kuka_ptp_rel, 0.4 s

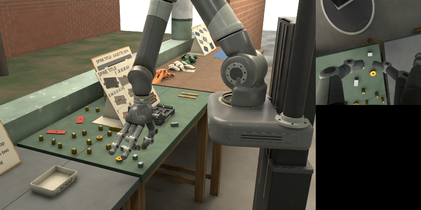R joints 29 29 16 137 -9 19 -74, 404 -50 878, 0 12 -99, 53 84 10, 20, tips 0 -23 158, 30 125 157, 0 21 160, -30 125 157. Torso joints 817. Base. Camera 214 1041 1462, 11 -93 -35, -99 -12 0

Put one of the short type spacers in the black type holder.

PTP_REL {A1 -3.56, A2 5.93, A3 -2.03, A4 -1.72, A5 -1.77, A6 -4.78, A7 0.76}
